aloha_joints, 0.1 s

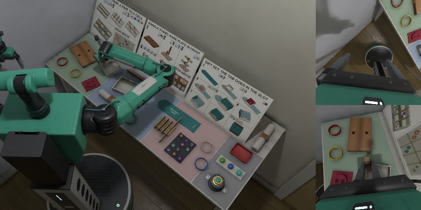R joints 78 43 -85 107 -116 59 21, 650 -111 112, 45 35 -82, 71 -70 9, 19. L joints -17 129 29 127 125 -74 48, 419 300 297, 0 0 -100, 0 -100 0, 110. Torso joints 595. Base. Camera -542 -501 1456, 53 2 -85, 2 -100 -1
[-0.290, 2.258, 0.507, 2.214, 2.181, -1.289, 0.833, 1.00, 1.364, 0.745, -1.484, 1.861, -2.029, 1.023, 0.374, 0.17, 0.595, 0.000, 0.000, 0.000]

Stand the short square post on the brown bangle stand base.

[-0.293, 2.257, 0.505, 2.216, 2.178, -1.285, 0.834, 1.00, 1.311, 0.643, -1.466, 1.797, -2.191, 0.910, 0.511, 0.00, 0.597, 0.000, 0.000, 0.000]
